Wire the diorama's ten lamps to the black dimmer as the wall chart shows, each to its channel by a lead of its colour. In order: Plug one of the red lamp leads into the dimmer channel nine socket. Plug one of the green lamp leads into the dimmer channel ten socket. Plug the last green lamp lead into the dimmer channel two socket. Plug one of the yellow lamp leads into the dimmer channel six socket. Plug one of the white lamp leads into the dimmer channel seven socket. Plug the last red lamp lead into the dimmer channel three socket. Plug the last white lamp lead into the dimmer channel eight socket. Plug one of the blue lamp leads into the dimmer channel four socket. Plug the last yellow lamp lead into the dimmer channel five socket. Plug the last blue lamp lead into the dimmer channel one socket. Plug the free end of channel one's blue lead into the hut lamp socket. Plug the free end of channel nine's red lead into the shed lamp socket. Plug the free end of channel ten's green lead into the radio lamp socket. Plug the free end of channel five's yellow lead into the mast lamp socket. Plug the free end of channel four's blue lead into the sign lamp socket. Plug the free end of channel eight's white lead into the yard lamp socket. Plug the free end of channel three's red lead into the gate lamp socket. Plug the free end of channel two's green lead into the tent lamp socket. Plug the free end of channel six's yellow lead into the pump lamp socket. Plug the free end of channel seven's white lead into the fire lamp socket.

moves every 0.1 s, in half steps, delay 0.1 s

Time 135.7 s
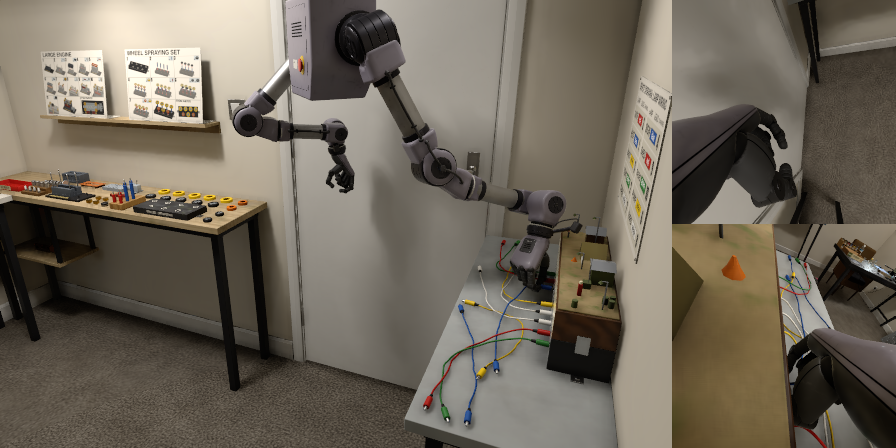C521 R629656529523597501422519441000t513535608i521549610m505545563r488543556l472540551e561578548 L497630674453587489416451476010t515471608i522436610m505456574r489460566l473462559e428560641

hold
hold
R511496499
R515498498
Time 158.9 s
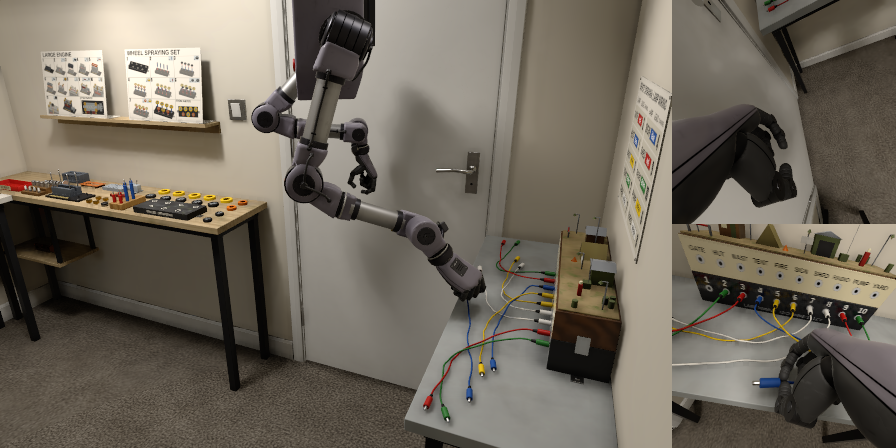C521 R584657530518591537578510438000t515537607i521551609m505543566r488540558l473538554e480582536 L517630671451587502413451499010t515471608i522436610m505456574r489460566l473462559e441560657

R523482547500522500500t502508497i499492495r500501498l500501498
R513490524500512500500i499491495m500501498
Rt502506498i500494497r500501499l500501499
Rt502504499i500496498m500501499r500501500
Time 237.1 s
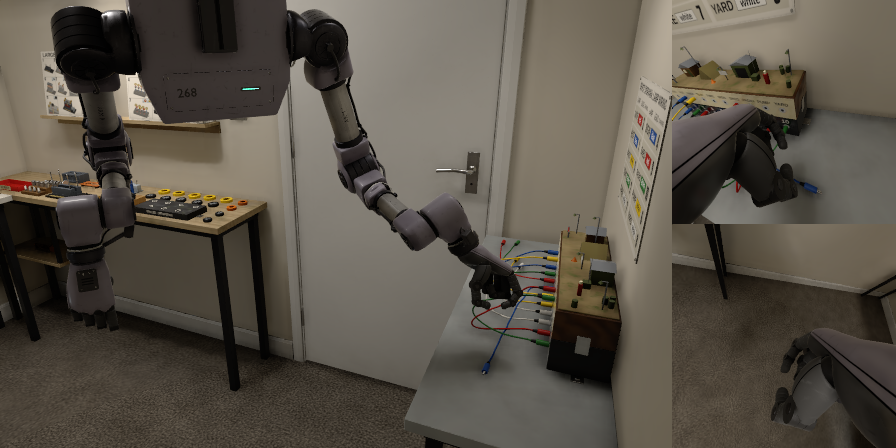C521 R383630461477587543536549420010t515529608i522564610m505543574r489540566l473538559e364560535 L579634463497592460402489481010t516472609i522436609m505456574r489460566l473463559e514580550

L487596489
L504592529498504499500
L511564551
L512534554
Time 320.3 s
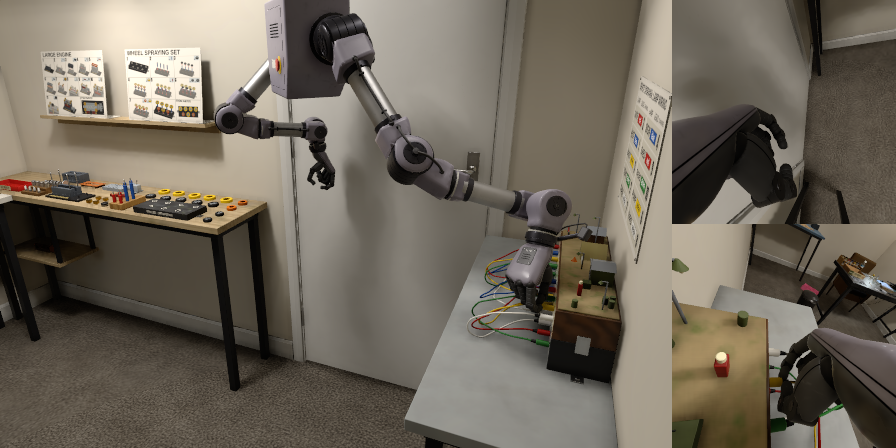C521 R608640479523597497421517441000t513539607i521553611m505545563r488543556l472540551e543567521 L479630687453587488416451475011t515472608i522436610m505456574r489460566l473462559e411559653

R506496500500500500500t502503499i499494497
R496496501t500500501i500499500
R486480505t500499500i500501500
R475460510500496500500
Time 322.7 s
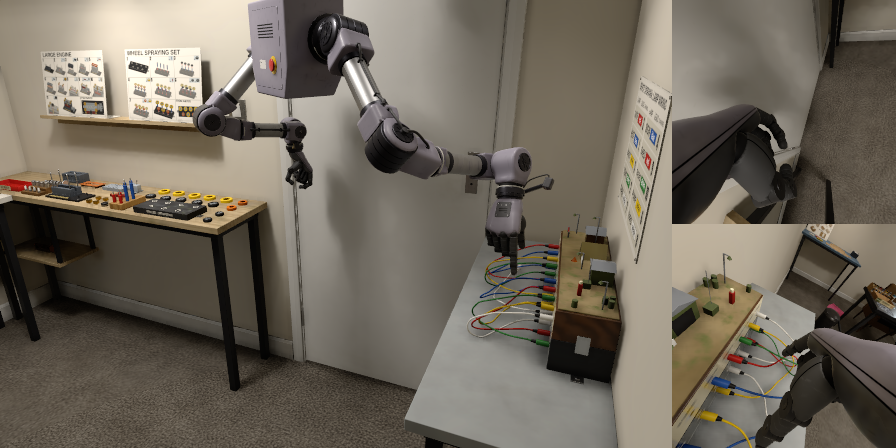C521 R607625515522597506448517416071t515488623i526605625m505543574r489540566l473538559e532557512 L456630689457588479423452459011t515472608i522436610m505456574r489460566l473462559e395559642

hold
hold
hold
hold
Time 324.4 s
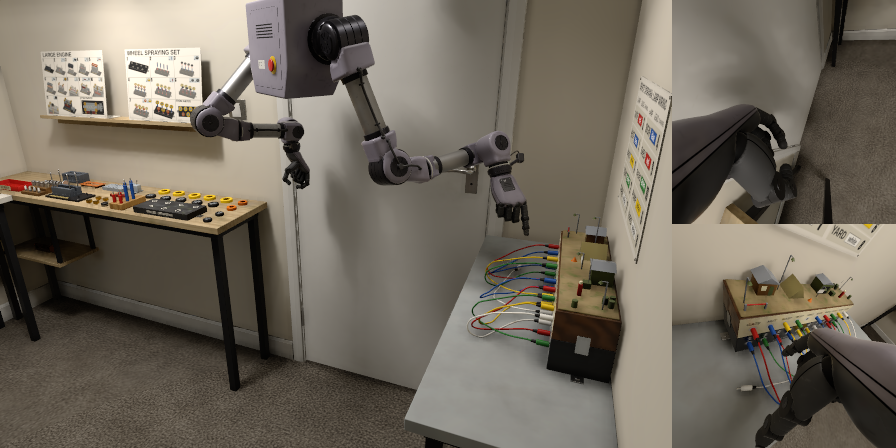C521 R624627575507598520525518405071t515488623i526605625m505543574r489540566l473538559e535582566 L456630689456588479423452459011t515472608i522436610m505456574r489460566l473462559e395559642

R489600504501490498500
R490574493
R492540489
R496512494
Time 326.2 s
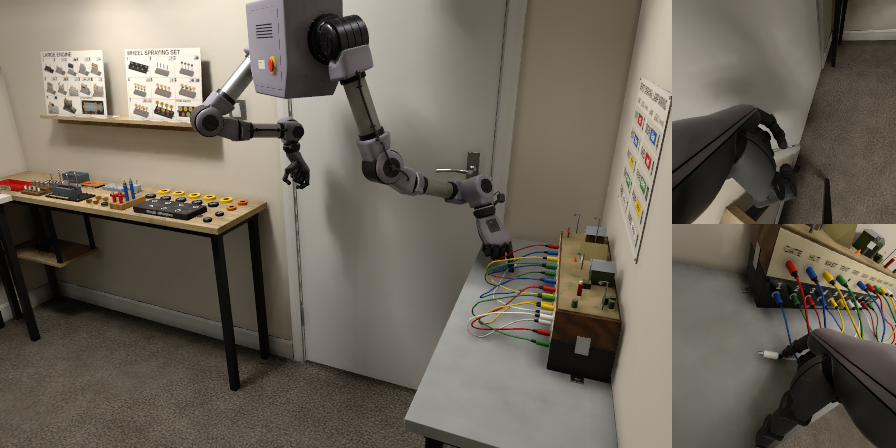C521 R615659583505598521534518408071t515488623i526605625m505543574r489540566l473538559e526585575 L455630689456587479423452459011t515472608i522436610m505456574r489460566l473462559e395559642

R439502519
R445502517
R453500514
R473500509
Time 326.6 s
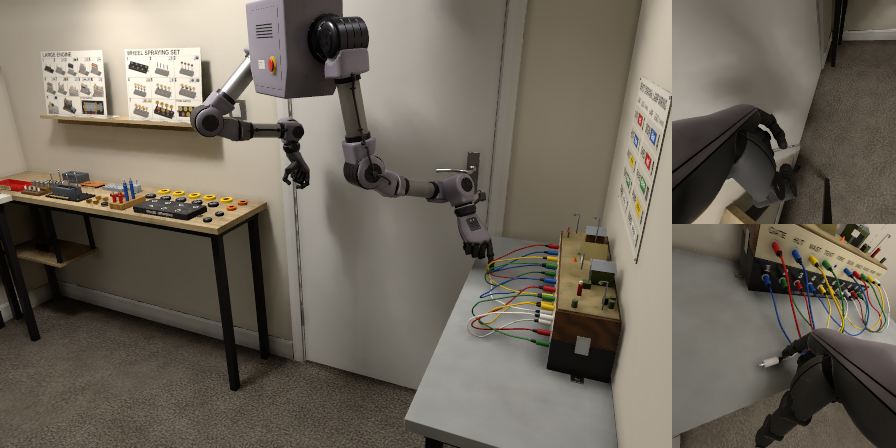C521 R604659586505598521534518408071t515488623i526605625m505543574r489540566l473538559e517586575 L455630689456587479423452459011t515472608i522436610m505456574r489460566l473462559e395559642

R491500505
hold
hold
hold
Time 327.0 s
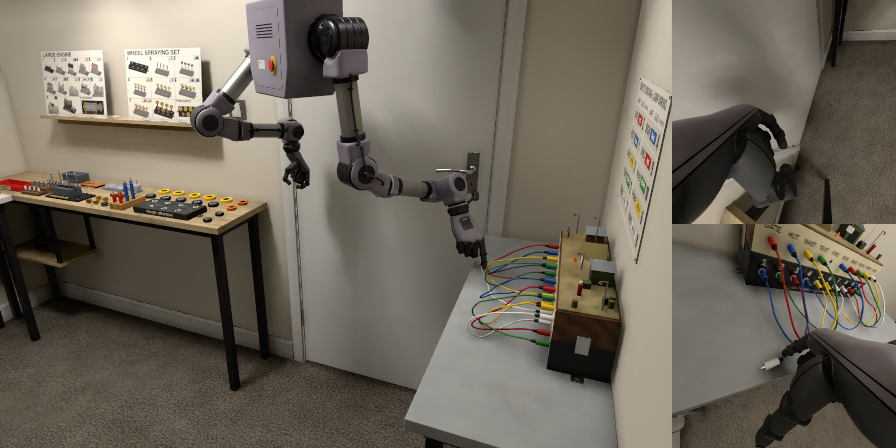C521 R601659588505598521534518408071t515488623i526605625m505543574r489540566l473538559e514587576 L456630689456588479423452459011t515472608i522436610m505456574r489460566l473462559e395559642

hold
R503484490501498494500t500501500i499496501
R504470478502498487500t500505501i499493501
R500478455503496475500t500508501i499490500
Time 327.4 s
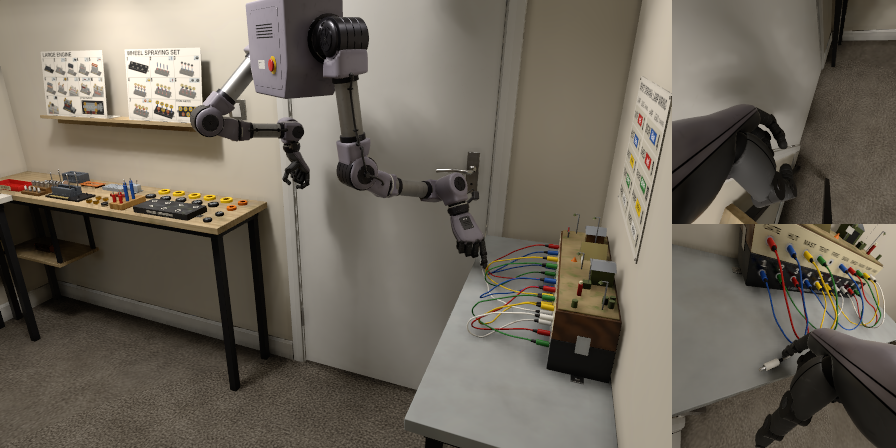C521 R601656586507597521535518408069t515489623i526602625m505543574r489540566l473538559e512587573 L456630689456588479423452459011t515472608i522436610m505456574r489460566l473462559e395559642

R495494442504494464500t500509501i499490500
R490502444503492466500t500510500i499490496
R493502461504494473500t500510496i499490492
R497502479504496484500t500511491i499491488
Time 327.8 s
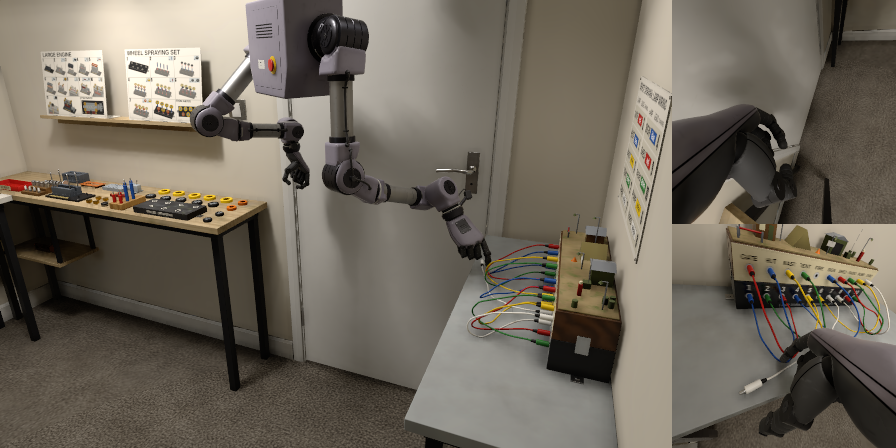C521 R601655576525594524541512410052t515499624i524589625m505543574r489540566l473538559e503586563 L455630689456587479423451459011t515472608i522436610m505456574r489460566l473462559e395559643

Rt500510487i499491488
Rt500510488i499491493
Rt500510493i499491497
Rt500510497i499490499
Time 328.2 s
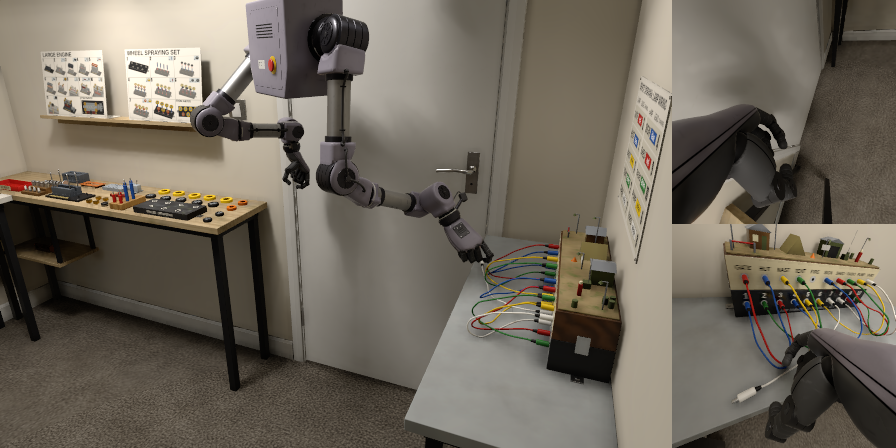C521 R601655574532591526544510411028t515516610i523574610m505543574r489540566l473538559e500586559 L456630689456588479423452459011t515472608i522436610m505456574r489460566l473462559e395559642

Ri499494499
Ri499495500
hold
Rt500501500
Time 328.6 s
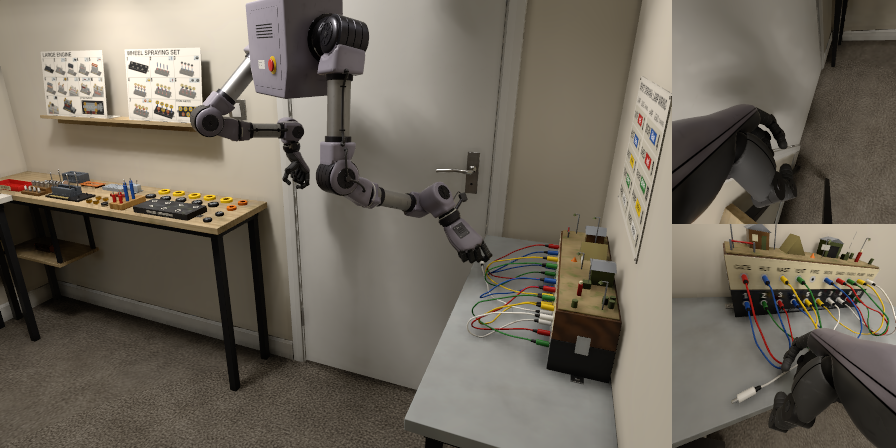C521 R601655574532591526544510411015t515524609i523565610m505543574r489540566l473538559e500586559 L455630689456588479423452459011t515472608i522436610m505456574r489460566l473462559e395559642

Rt500502500
Rt500503500
Rt500500499i500499500
Rt501502499i500496499m500500499r500500499
Rt500501500i500500499m500500501r500499500
Rt500501500i500499499m500500501
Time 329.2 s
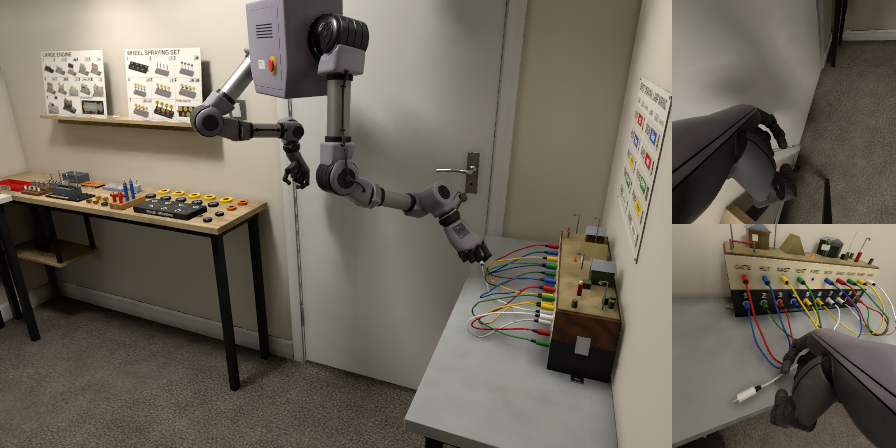C521 R601655574532591526544510411011t516527608i522562609m505543574r489540565l473538559e500586559 L455630689456588479423452459011t515472608i522436610m505456574r489460566l473462559e395559642

R504504502500492500500t500501500i500502500r500500501
R510510507498480499500t500501500i500501501
R515514510498468499500
R518516513500460500500
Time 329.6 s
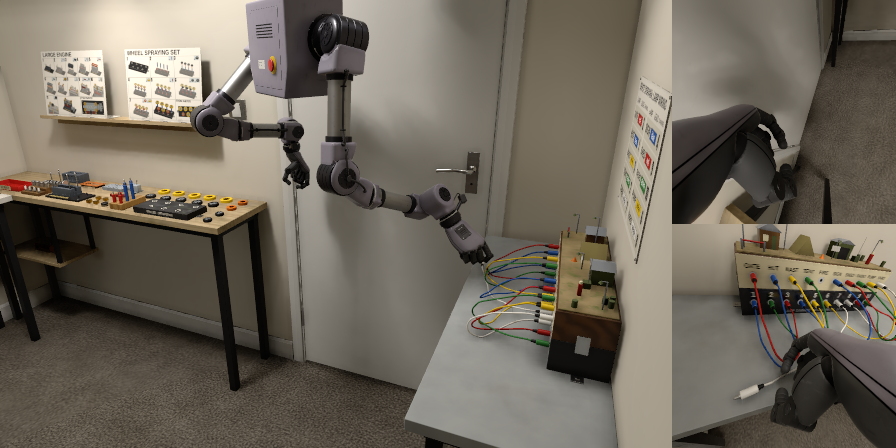C521 R603657575528591529555509417011t516528608i522564610m505543575r489540566l473538559e501586558 L455630689456588479423452459011t515472608i522436610m505456574r489460566l473462559e395559642

R518518513500460500500
R518518513500460500500
R514518512502464501500
R513518509500468500500
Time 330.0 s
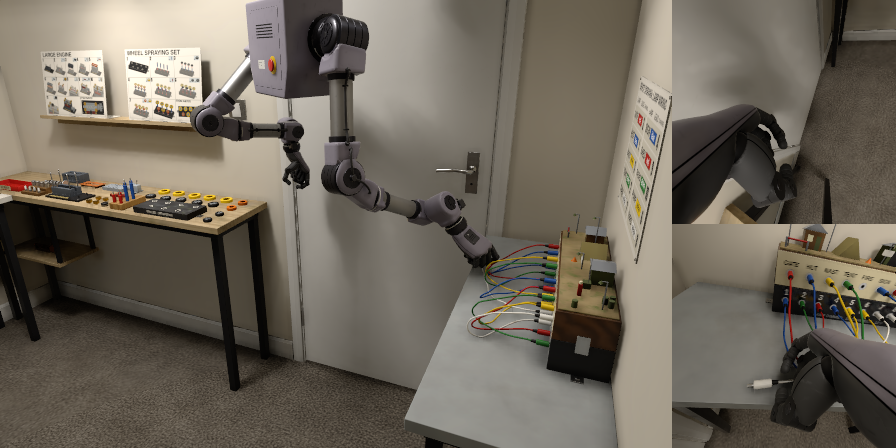C521 R606661578518591536577510437011t516528608i522564610m505543575r489540566l473538559e505585555 L455630689457588479423452459011t515472608i522436610m505456574r489460566l473462559e395559642

R510520507501478498500
R506522505500488500500
R502518501500494500500
R500508500
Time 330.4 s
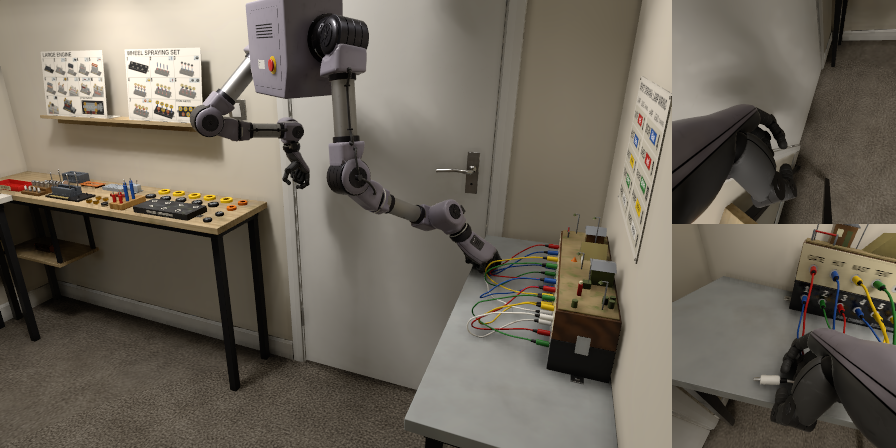C521 R607665579514592538583510446011t516528608i522564610m505543575r489540566l473538559e507585555 L455630689456588479423452459011t515472608i522436610m505456574r489460566l473462559e395559642

hold
hold
R498506499t500502500i500498500
R498508499t500505500i500495500
hold
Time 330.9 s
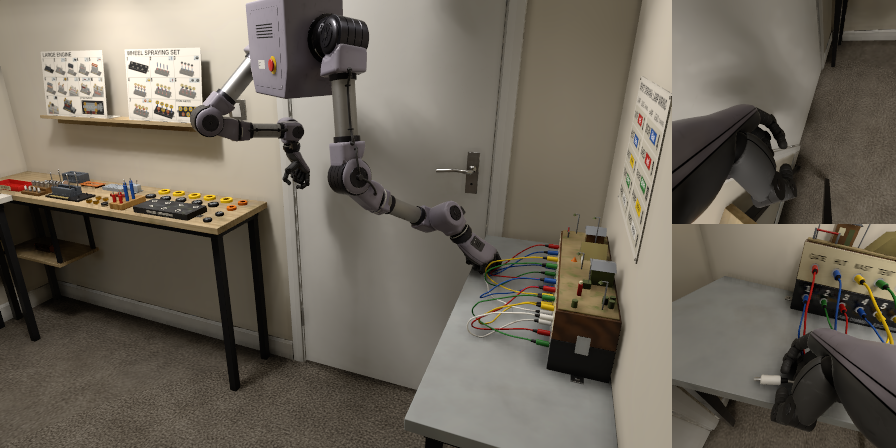C521 R608665579515591538584509446008t516530608i522562609m505543575r489540566l473538559e508585555 L456630689457588479423452459011t515472608i522436610m505456574r489460566l473462559e395559642

Ri500496500
Ri499496501
Rt499502501i499496501
Rt499502501i499496501
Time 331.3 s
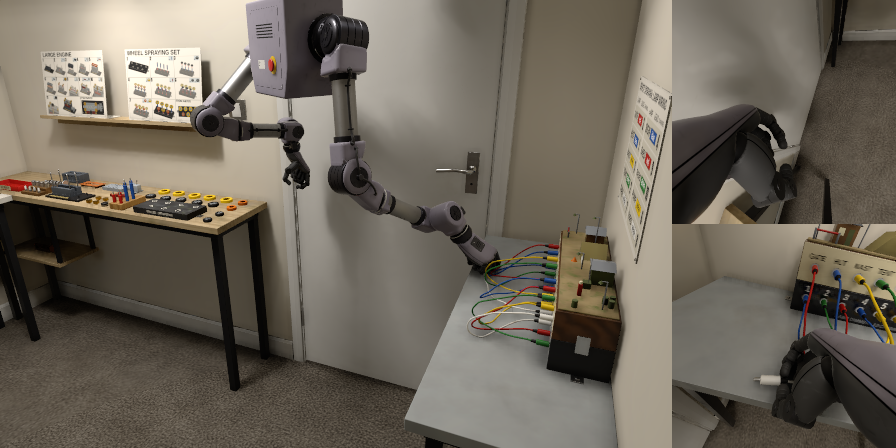C521 R608665579515591538584509446002t516533608i522557609m505543575r489540566l473538559e508585555 L456630689457588479423452459011t515472608i522436610m505456574r489460566l473462559e395559642

Rt499503500i499495500
R497508501t499504500i499495500
Rt499499500i500499500
Rt500503499i500497498m500500499r500500499
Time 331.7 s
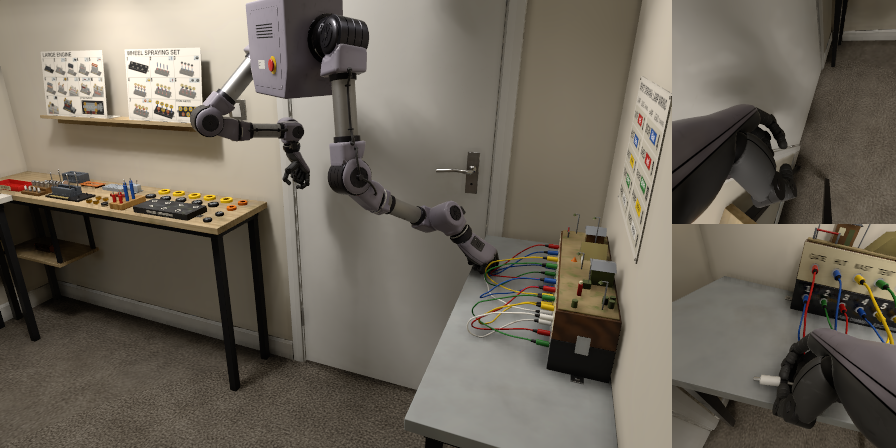C521 R608665579514591538584509446000t516534608i521553610m505543575r489540566l473538559e508585555 L456630689457588479423452459011t515472608i522436610m505456574r489460566l473462559e395559642

Rt501507497i500494496m500500497r500500497l500500498
R496504500t501510497i500492496
R493492496500508500500m500500497r500500497l500500497
R487482494500518500500m500500497r500500497
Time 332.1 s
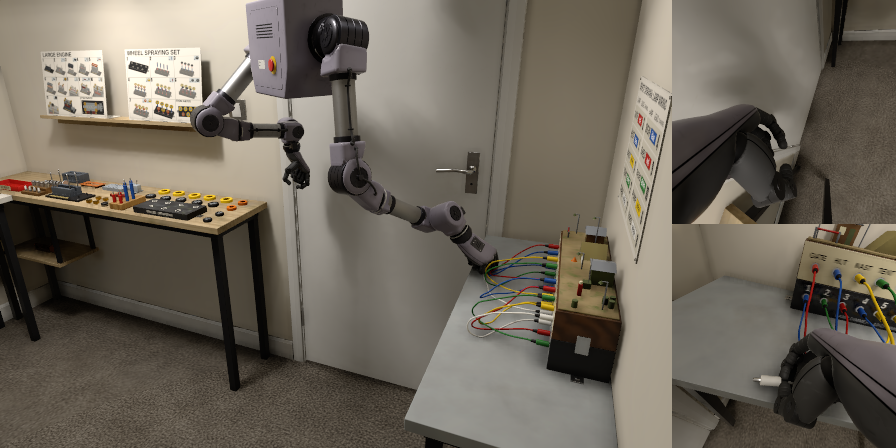C521 R607665579514591538583509446000t515537607i521552609m505543572r489540564l473538557e508585555 L456630689457588479423452459011t515472608i522436610m505456574r489460566l473462559e395559642

R481478493502532501500m500500497r500500497l500500498
R476480490502544501500t501506498i499493496m500500497r500500497l500500498
R470482488500554500500t501507498m500500497r500501497l500500498
R470482485500558500500t502508497i500492495m500500497l500501498
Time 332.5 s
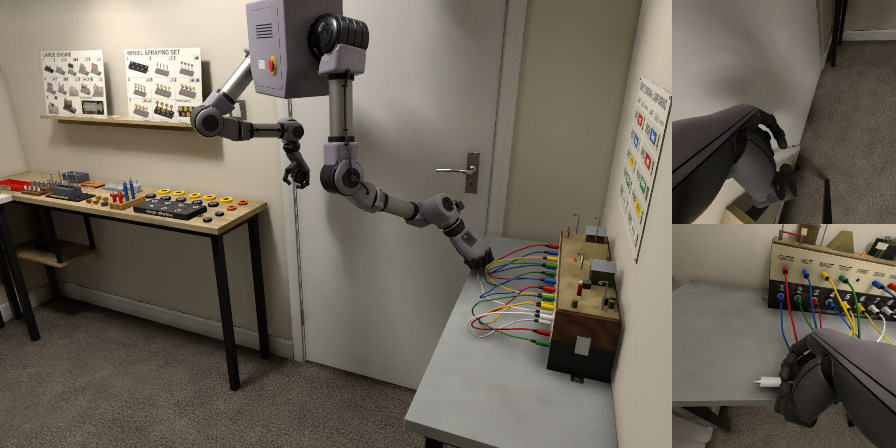C521 R602660576525591532562510422000t515537607i521552609m505544567r489540559l473538554e501586557 L455630689456587479423452459011t515472608i522436610m505456574r489460566l473462559e395559642

R472474480500560500500i499491495m500500497r500501498l500501498
R478462471501560503500m500500497r500501498l500501498
R488440456501560507500t502508496m500501498
R498420441503560513500
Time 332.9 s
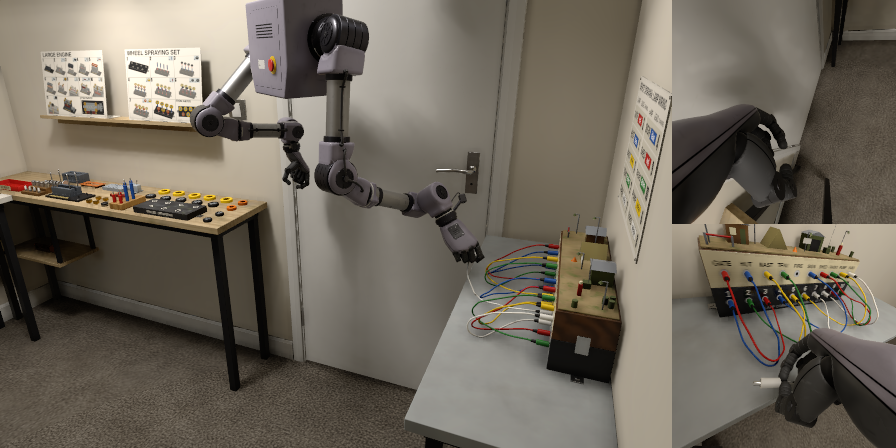C521 R598654571535591521527511404000t514537607i521551610m505544564r488542557l473539552e499586560 L455630689456587479423452459011t515472608i522436610m505456574r489460566l473462559e395559642

R508412426504558515500t502509496i499491494m500501499r500501499l500501499
R517416417505556516500
R519436411506554519500
R521460408508554520500
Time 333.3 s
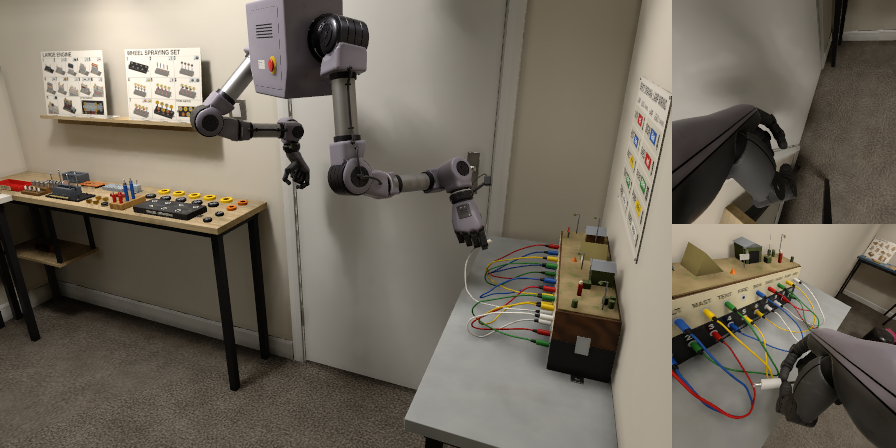C521 R599635552531595509479516404000t514538607i521551610m505545563r488543556l472540551e512582546 L456630689457588479423452459011t515472608i522436610m505456574r489460566l473462559e395559643

R521478408508556520500
R521492408506558519500
R527504418505556516500
R531512433505552512500
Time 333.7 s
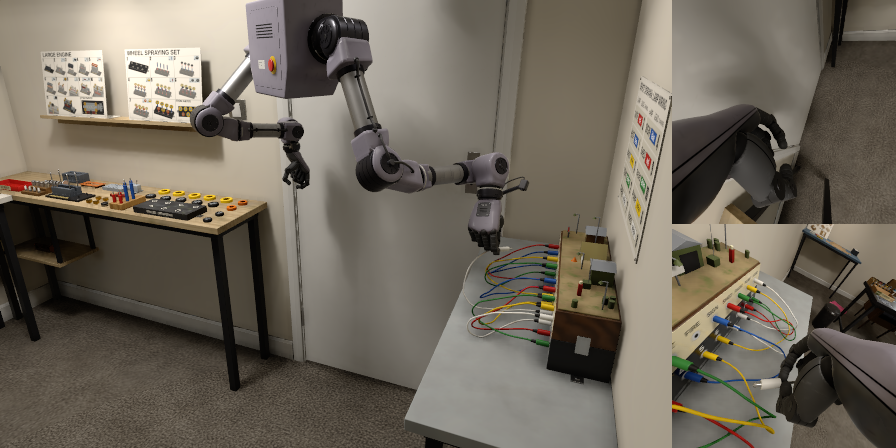C521 R604634533521598503439516422000t514538607i521551610m505545563r488543556l472540551e530573533 L456630689457588479423452459011t515472608i522436610m505456574r489460566l473462559e395559643

R530516457504542506500
R528518476501530503500
R518512491500516500500
hold
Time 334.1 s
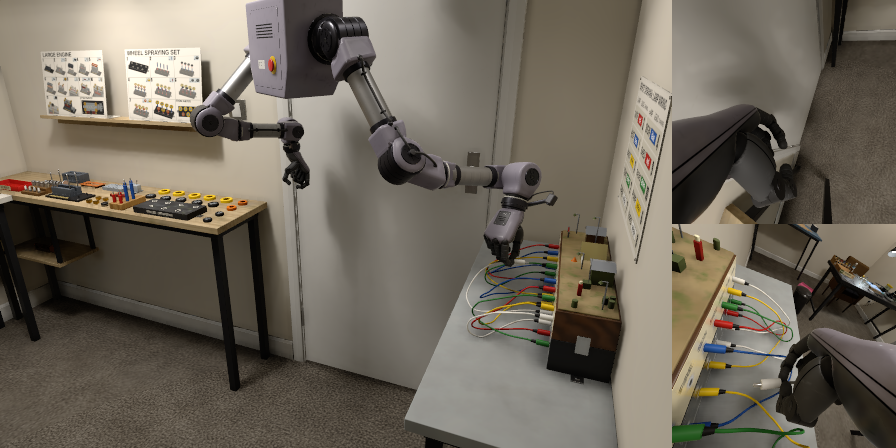C521 R609637526519598500422515439000t514538607i521551610m505545563r488543556l472540551e540571536 L456630689457588479423452459011t515472608i522436610m505456574r489460566l473462559e395559642

Rt503507497i500492495
R500500500t502504499i499495497
Rt502503499
Rm500500501r500500501l500500501
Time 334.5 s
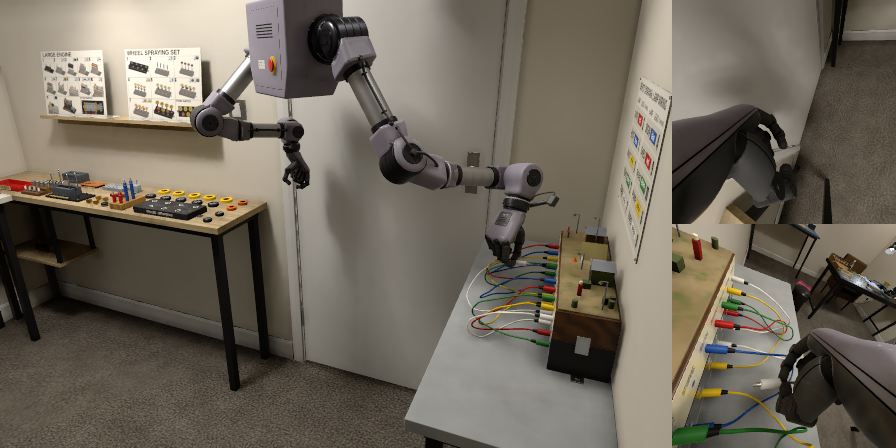C521 R609637526519598500422515439000t514537608i521551610m505545563r488543556l472540551e540571536 L455630689456588479423452459011t515472608i522436610m505456574r489460566l473462559e395559642

hold
hold
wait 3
R521510488496506496500
R544518479493512492500
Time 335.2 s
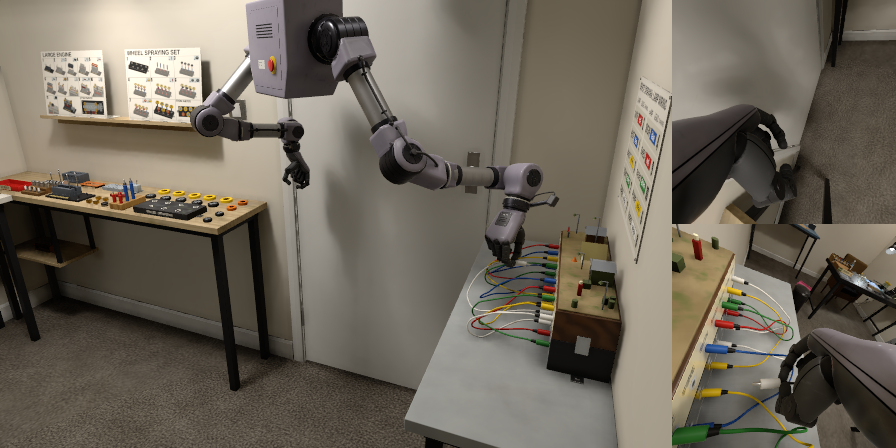C521 R609637526519598500422515439000t514537608i521551610m505545564r488543557l472540552e540571536 L456630689456588479423452459011t515472608i522436610m505456574r489460566l473462559e395559642

R551516478496510494500t502505498
R546510480t502506498i499494496
R535506484i499493496
R525502490t502508497i499492495m500500499r500500499l500500499
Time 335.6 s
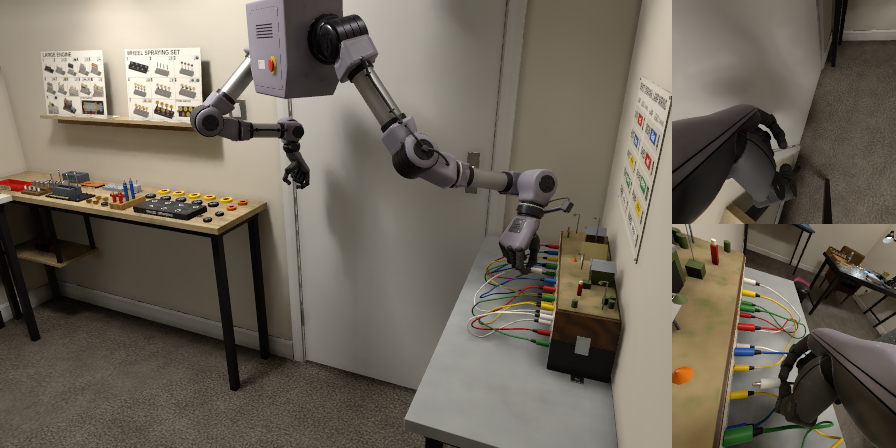C521 R619640522522597496419516443000t514537608i521551610m505545564r488543557l472540552e550569544 L455630689457588479423452459011t515472608i522436610m505456574r489460566l473462559e395559642

R515500492i499491494
R512500495498500499500t502506498i499494496
R509498495t502504498i500495497
R510498498m500500501r500500501l500500501
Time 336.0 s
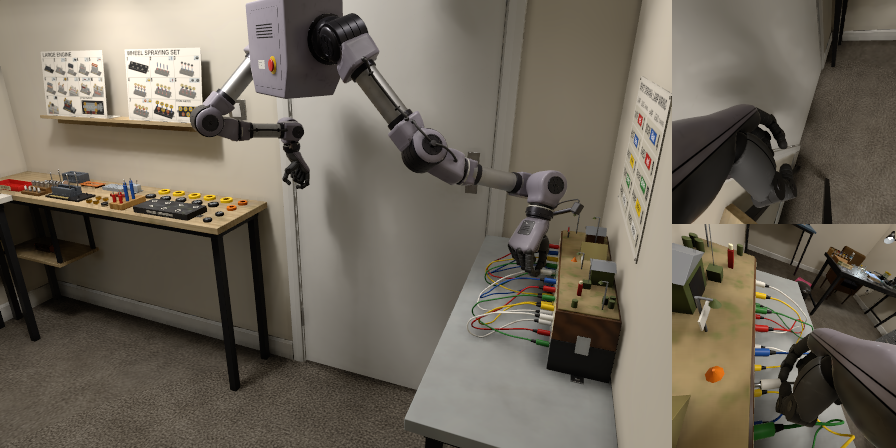C521 R623641520523597496419516443000t514538608i521551610m505545563r488543556l472540551e555567547 L456630689457588479423452459011t515472608i522436610m505456574r489460566l473462559e395559642

R509498495
R511498496t502505498
Rt503506498i500493496
R508496497t503506497i499492495m500500499
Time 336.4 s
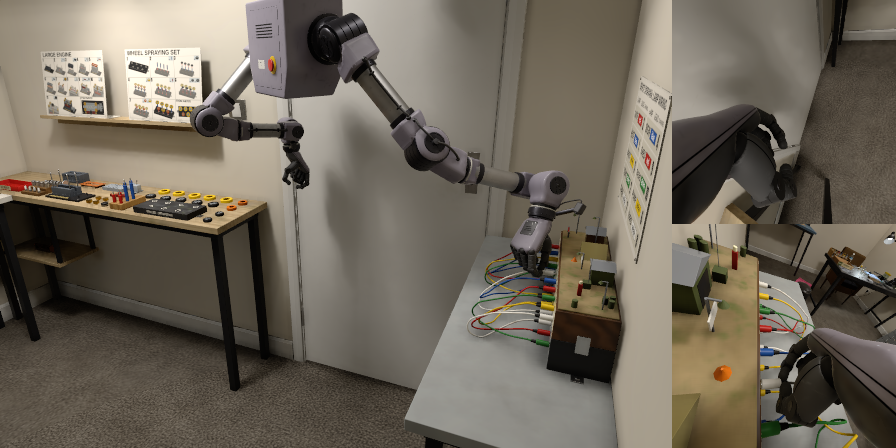C521 R624641519522597496419516443000t513538608i521552610m505545564r488543557l472540552e557566549 L455630689456587479423452459011t515472608i522436610m505456574r489460566l473462559e395559642

Rt503507497r500500499l500500499
Rt503508497i499490494
Rt503509496i499490493
R510496498
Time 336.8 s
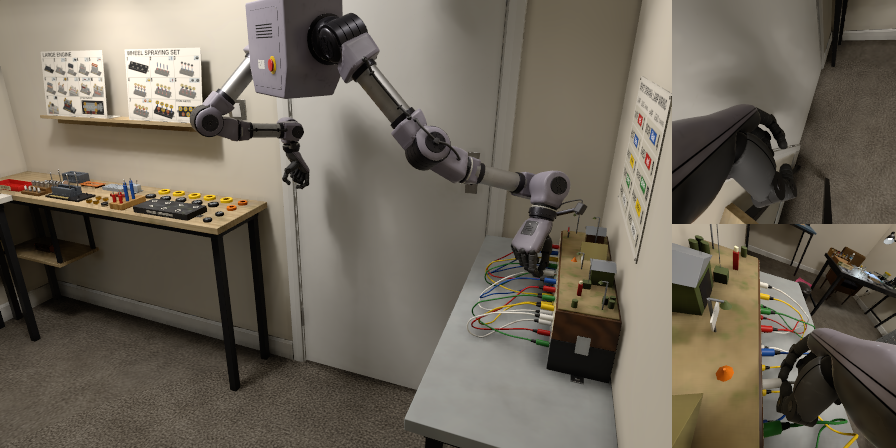C521 R624641519523597496419516443000t513539608i521552611m505545563r488543556l472540551e557566549 L455630689456587479423452459011t515472608i522436610m505456574r489460566l473462559e395559642

R513496497i499489493
R517496497
R518494495
R518492495
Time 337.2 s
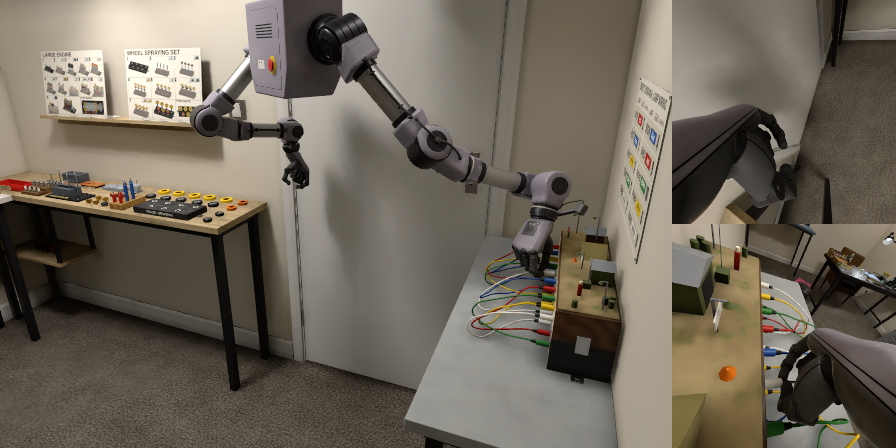C521 R625641519522597496419516443000t512540608i521552611m505545563r488543556l472540551e559565550 L455630689456587479423452459011t515472608i522436610m505456574r489460566l473462559e395559642

R520490496
R520490496
R521490495
R516490495
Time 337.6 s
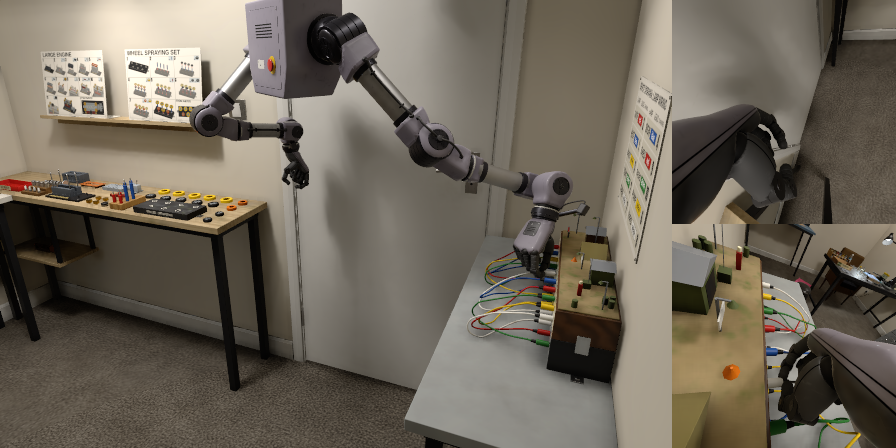C521 R626641519522597496419516443000t512540607i521552611m505545563r488543556l472540551e560565551 L455630689456587479423451459011t515472608i522436610m505456574r489460566l473462559e395559642

R514490498
hold
hold
R505496498500500500500
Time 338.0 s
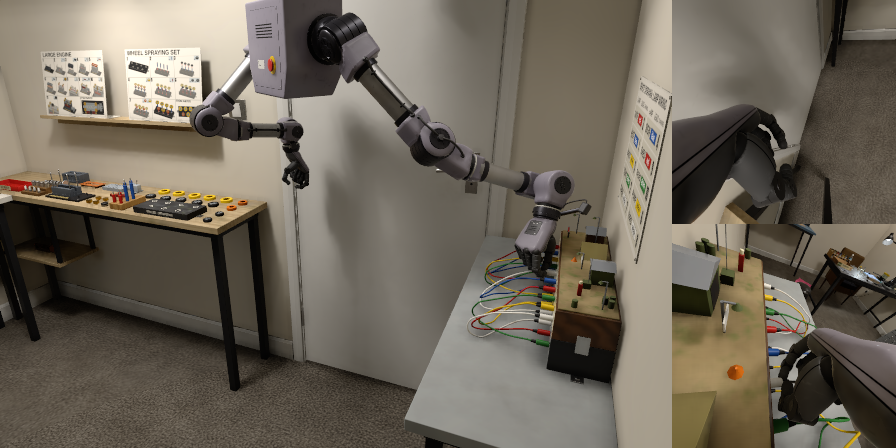C521 R626640519522597496419516443000t512540607i521553611m505545563r488543556l472540551e561564551 L455630689456587479423451459011t515472608i522436610m505456574r489460566l473462559e395559642

R497500501t504502498i499494495m500500502r500499502l500500502
R497500501t503494501i500506498m500500506r500499505l501498505
R496498503t502488501i501513499m500497509r500497507l500499506
R486478506500498500500t502488501i501515500m500499508r500498507l500499505
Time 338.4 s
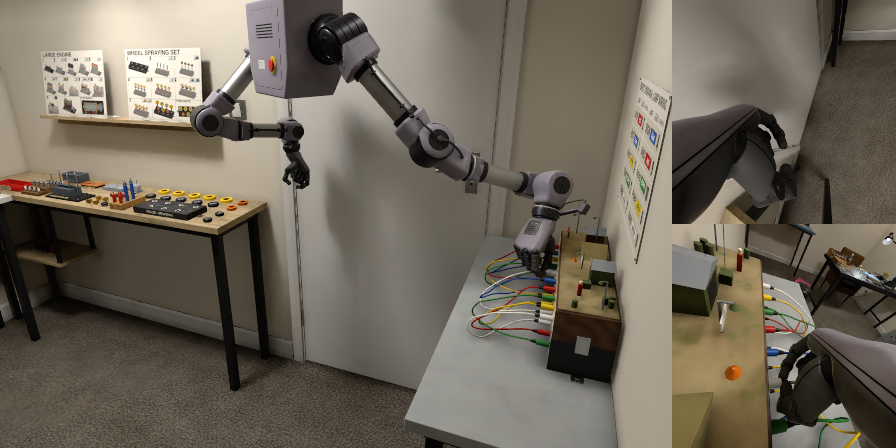C521 R626640519522597495419516443000t514536608i522555609m505544567r488542559l473538554e559565550 L455630689456587479423452459011t515472608i522436610m505456574r489460566l473462559e395559642

R470462512500492500500t501490501i501509501m500500505r500499505l500499504
R444462523501482503500t500497500r500500503
R425470534501474503500m500500501
R431486540504462502500t500501500
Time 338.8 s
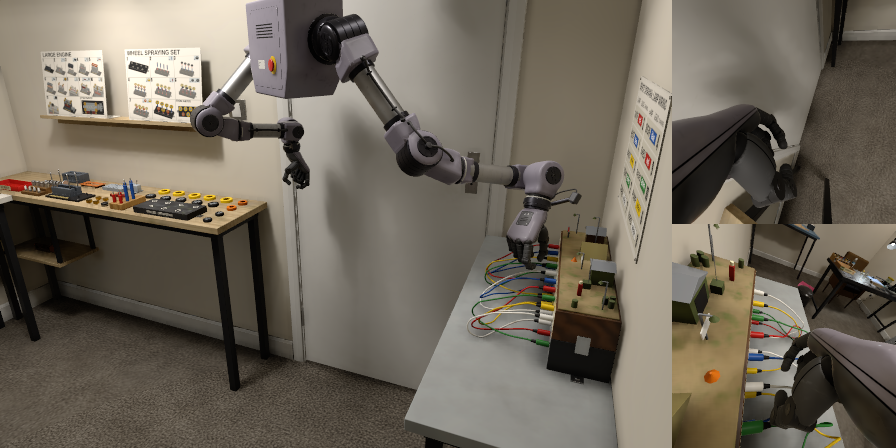C521 R620634522522597497423516438015t515525609i523567610m505544574r489540565l473537559e548569540 L456630689456587479423452459011t515472608i522436610m505456574r489460566l473462559e395559642

R462506546512450504500
R485520553516440508500
R488524556516436508500
R481522557513432509500
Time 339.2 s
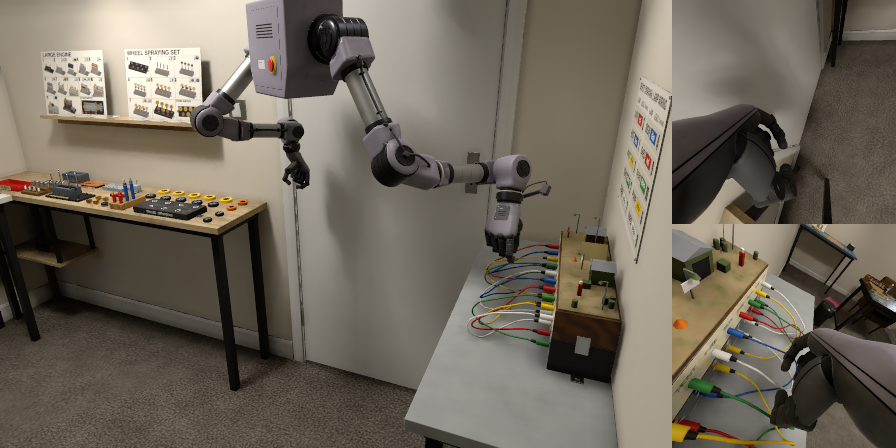C521 R610634532519598510448518416014t515526609i523567610m505543574r489540566l473537559e534572533 L456630689456587479423452459011t515472608i522436610m505456574r489460566l473462559e395559642

R472522560512426508500
R464520565512420508500
R455518563511420510500
R447516561509422509500
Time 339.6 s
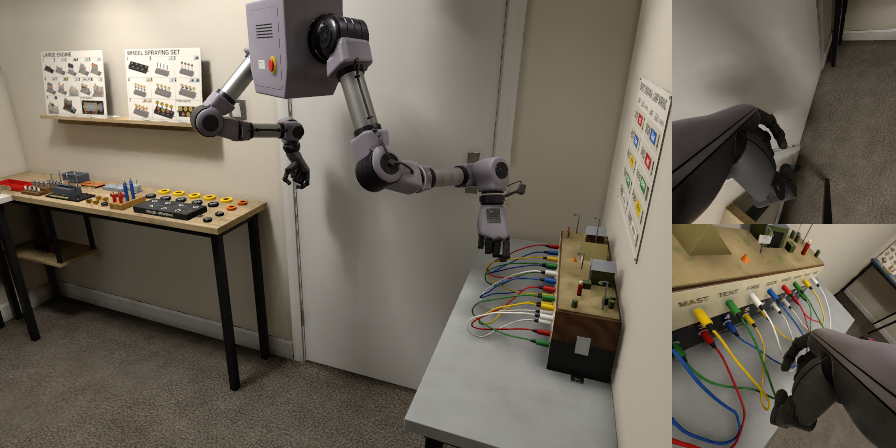C521 R604639546502597525498525403014t515526609i523567610m505543574r489540566l473537559e524576535 L456630689456587479423452459011t515472608i522436610m505456574r489460566l473462559e395559642

R439514559509422509500
R430512552506422510500
R423508547506424510500
R414506542506426510500
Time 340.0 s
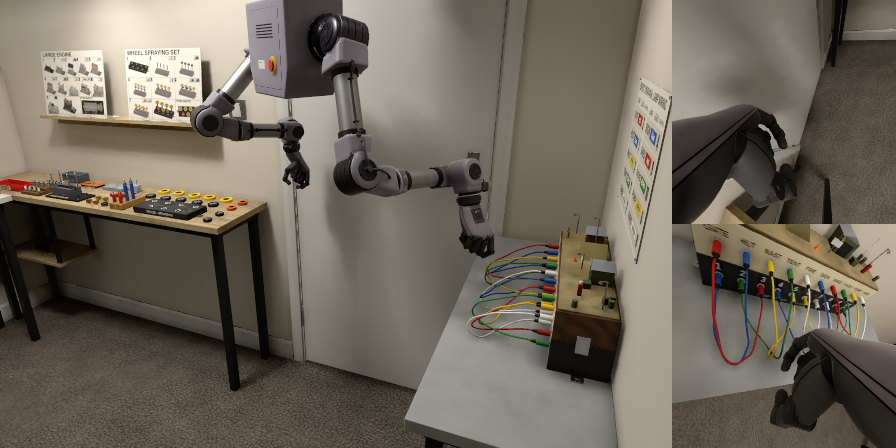C521 R590642558480595525549532419014t515526609i523567610m505543574r489540566l473537559e510578536 L456630689456587479423452459011t515472608i522436610m505456574r489460566l473462559e395559642

R408506537505428512500
R395504533505428513500
R384500527505434516500
R374496520506438519500
